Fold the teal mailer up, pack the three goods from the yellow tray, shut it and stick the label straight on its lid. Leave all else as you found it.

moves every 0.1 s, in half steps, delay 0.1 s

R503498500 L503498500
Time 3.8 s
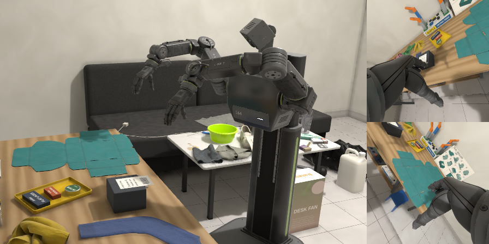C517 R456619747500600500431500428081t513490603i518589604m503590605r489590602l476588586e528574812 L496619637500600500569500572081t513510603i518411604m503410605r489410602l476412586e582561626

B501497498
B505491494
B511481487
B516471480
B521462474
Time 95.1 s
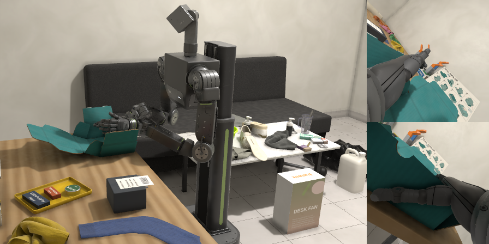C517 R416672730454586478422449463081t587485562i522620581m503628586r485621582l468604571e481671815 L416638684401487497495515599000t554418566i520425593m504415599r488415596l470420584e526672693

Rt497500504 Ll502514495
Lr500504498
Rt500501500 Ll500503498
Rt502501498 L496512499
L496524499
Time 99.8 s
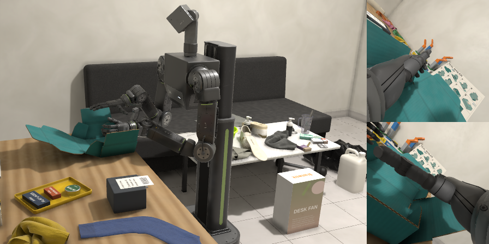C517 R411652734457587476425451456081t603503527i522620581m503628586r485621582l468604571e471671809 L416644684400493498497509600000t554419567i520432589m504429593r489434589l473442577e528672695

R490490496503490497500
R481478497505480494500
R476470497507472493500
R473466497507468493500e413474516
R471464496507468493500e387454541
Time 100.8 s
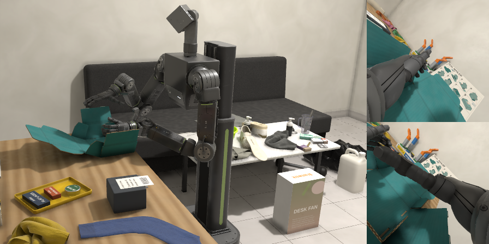C517 R404643733473592472439461431081t603503527i522620581m503628586r485621582l468604571e441658819 L416644684400493498497510600000t554419567i520432589m504429593r489434589l473442577e528672696

R458460505519456485500e409386541
R457464509522458485500e420384535
R457468512525458485500e429388525
R458472513526462486500e440396513
R469480510518472489500e461426508
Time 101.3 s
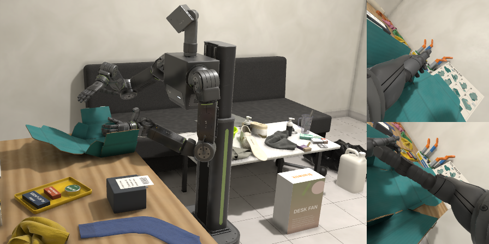C517 R396635734489597480461477411081t603503527i522620581m503628586r485621582l468604571e422636826 L416644684400493498497510600000t554419567i520432589m504429593r489434589l473442577e529672696

hold
hold
R499498499
hold
hold
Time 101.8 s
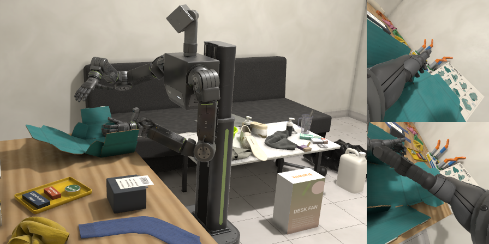C517 R393633736496599487471486405081t603503527i522620581m503628586r485621582l468604571e417626827 L416644684400493498497510600000t554419567i520432589m504429593r489434589l473442577e529672696

hold
hold
R498502496
R498502493
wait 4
L497510494485496513500
L498506496483496519500
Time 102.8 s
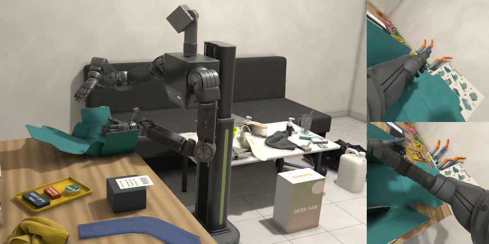C517 R392633735496599486471486405081t603503527i522620581m503628586r485621582l468604571e417626827 L416644684400493498497510600000t554419567i520432589m504429593r489434589l473442577e529672696

L500504497481496521500
hold
hold
hold
hold
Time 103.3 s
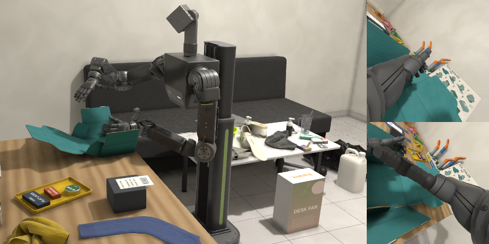C517 R392633735496599486471486405081t603503527i522620581m503628586r485621582l468604571e417626827 L417642684401489498497511599000t554419567i520432589m504429593r489434589l473442577e529672696

hold
R469520523499496501500e509484532
R434540549499494501500e518482551
R409556571496492502500
R398564580494492500500
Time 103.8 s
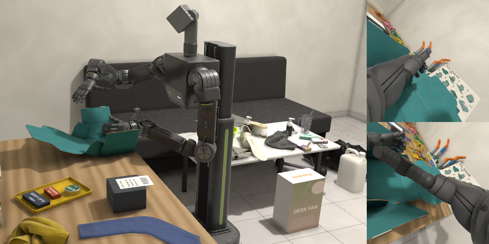C517 R385637741496599485474485405081t603503527i522620581m503628586r485621582l468604571e419624832 L417642685401489498497512599000t554419567i520432589m504429593r489434589l473442577e529672696

R397564582493492502500
R395566580494492503500
R398568577494490503500
R401572567493490505500
R417590541489486503500
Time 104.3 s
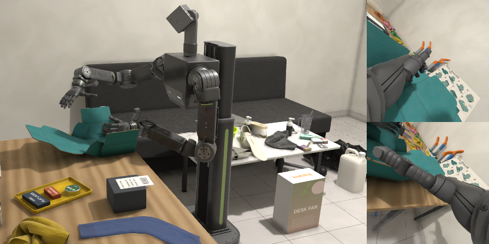C517 R367649755497598481480480404081t603503527i522620581m503628586r485621582l468604571e422626836 L417642685401489499497512599000t554419567i520432589m504429593r489434589l473442577e529672696

R431606513486484504500
R444620484482480502500
R456626463480480504500
R469620439478480504500
R482606419480482504500
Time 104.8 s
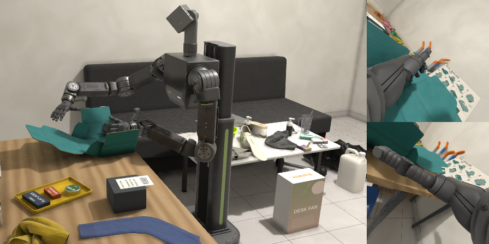C517 R353672755498594467493467406081t603503527i522620581m503628586r485621582l468604571e420636821 L417642685401489498497512599000t554419567i520432589m504429593r489434589l473442577e529672696

R498580404483486504500
R513554396489490503500
R524530395493492502500
R533512398497492500500
R536500403500492500500
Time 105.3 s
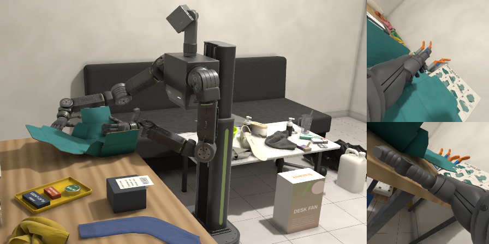C517 R355683736500591459500459409081t603503527i522620581m503628586r485621582l468604571e418640804 L417643684401489498497511599000t554419567i520432589m504429593r489434589l473442577e529672696

R537490415501492501500e499504472
R528470442503488500500
R520448469504484501500
R512426492506478500500
R509416505504472501500i501501500
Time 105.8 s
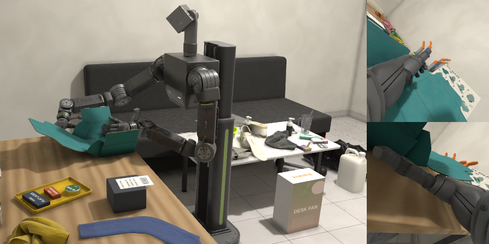C517 R361677725503592461509461408081t603503527i522620581m503628586r485621582l468604571e417638800 L417643684401489498497511599000t554419567i520432589m504429593r489434589l473442577e529672696

R512410508503464500500e467444497
R518410510503458500500e464434498 L497510494
R527412511501458499500e466432507
R539420514500460500500i500502497e473442518 L497510494
R551436519500466500500i500505493e483458536 L497510494
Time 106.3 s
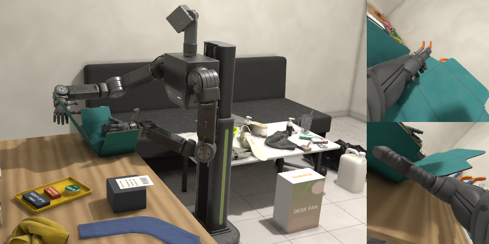C517 R364661727511593465530463412081t603502527i523621581m503628586r485621582l468604571e412629800 L417643684401489498497512599000t554419567i520432589m504429593r489434589l473442577e529672695

R559452524500472500500e493470553
R564468528501478499500i500505493e502478564
R564478531500484497500i500504493e505484566
R548488522500490497500i501503495e505488551
R529494513i503501497e503494530 L497512494
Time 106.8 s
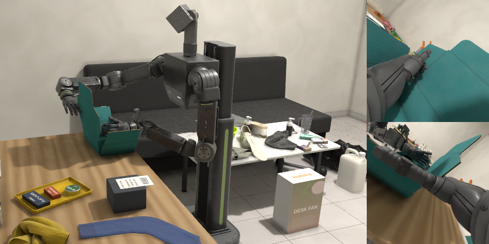C517 R376652733517593467544463418081t603502527i521627573m503628586r485621582l468604571e411622813 L417643685401489499497512599000t554419567i520432589m504429593r489434589l473442577e529672695

Ri504499501
Ri505494508
Ri504487515
Ri503487514
Ri501488512
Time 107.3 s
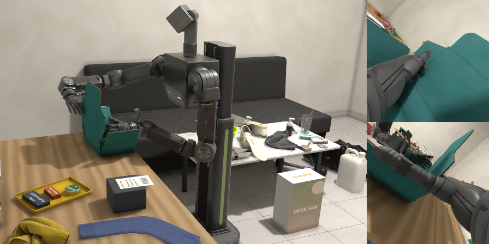C517 R377652733518593467545463419081t603502527i524616585m503628586r485621582l468604571e411622814 L417643684401489499497512599000t554419567i520432589m504429593r489434589l473442577e529672695

Ri500494507
Ri498502500 L495518493490494508500
Ri497510490 L494524492493494502500
Ri496506493 L490526491496494496500
Ri498506494 L488526489495496493500
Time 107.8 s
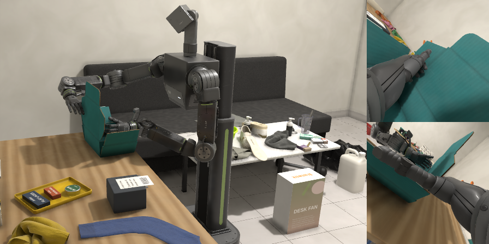C517 R378652734518593467545462419081t603502527i519619584m503628586r485621582l468604571e411622814 L416644684400492498497509600000t554419567i520432589m504429593r489434589l473442577e529673697

Ri502505493 L490522491494496497500
Ri506504493
Ri509504493
Ri510501497
Ri509499502
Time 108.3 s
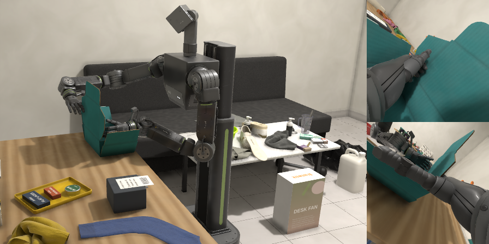C517 R377652733518593467545463419081t603502527i525623576m503628586r485621582l468604571e411622814 L415646684400500498498507600000t554419567i520432589m504429593r489434589l473442577e528673697

Ri504495507
Ri499495507
Ri494492510 L498508493
Ri491493508
Ri490495505 L498510493489496512500
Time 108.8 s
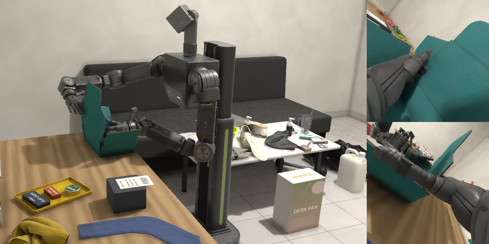C517 R378652733518593467545462419081t603502527i521616587m503628586r485621582l468604571e411622814 L415646684400500498498507600000t554419567i520432589m504429593r489434589l473442577e528673697

Ri494504495 L498510493491496510500
Ri501506494
Ri508505494 L498510493
Ri514504494 L498508493
Ri514503494
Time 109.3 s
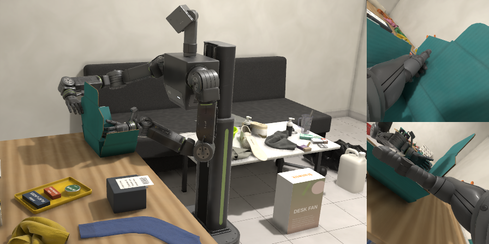C517 R377652733518593467545462419081t603502527i519620583m503628586r485621582l468604571e411622814 L415647684400501498498506600000t554419567i520432589m504429593r489434589l473442577e528673697

Ri514503493
Ri508502496
Ri502501499
Ri494499503 Ll500501499
R499500501t497494514i489484517m500482514r503481515l504493508 L498510493
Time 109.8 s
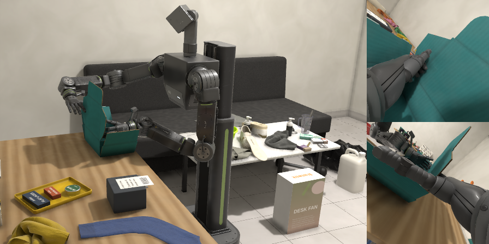C517 R377652733518593467544463419081t603502527i529622578m503628586r485621582l468604571e411622814 L415647684400501498498506600000t554419567i520432589m504430593r489434589l473442577e528673697

R481500515500502500500t483487540i490452526m500453519r504460521l509478518
R459502530500508500500t462487558i495453522m500454515r503461516l508477517e497488503
R446504545499516501500t439496556i499467509e499488513 Ll500499501
R441504557496522504500t426511537i500490501m500488500r501487501e504490528 L497510494
R445504566490528508500t447513517i500495500m500490500r500488500l501492503
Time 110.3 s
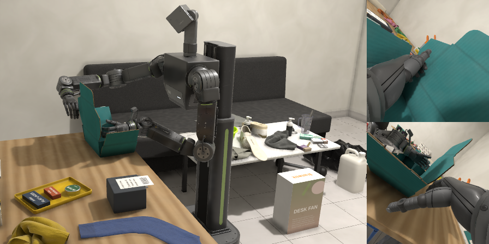C517 R371653738517593466541462417074t553489595i518573605m503579605r489579602l476580589e410621815 L415647684400501498498506600000t554419567i520432589m504429593r489434589l474442576e528673697

R452506578485534508500t472511504i500496500m500495500r500495500l501492502
R469506585482536505500t492511500m500495500r500495500l501493501 L497512494
R489504590479536502500t498510500m500495500
R520504591477530495500t500509501i500494500 Ll499501500
R551508587474524490500t500501500i499500500m500499500e574502615
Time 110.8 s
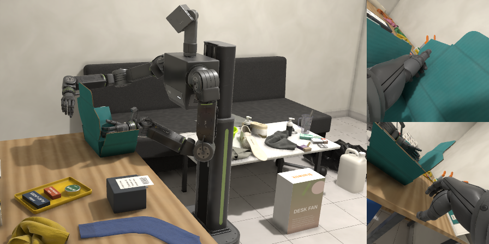C517 R364653754504588454523454414047t513509604i518568605m504569605r489569602l477570592e416622828 L415646684400501498498506600000t554419567i520432589m504429593r489434589l474442577e528672697

R579520568472518486500t500507499i500497500m500498500 Ll498501500
R596534546472514486500t500500499i500503500m500499500
R606552523474508487500t500499500e580526570
R605558506477506490500m500501500e579542550 Ll499500499
R576546499e560540530
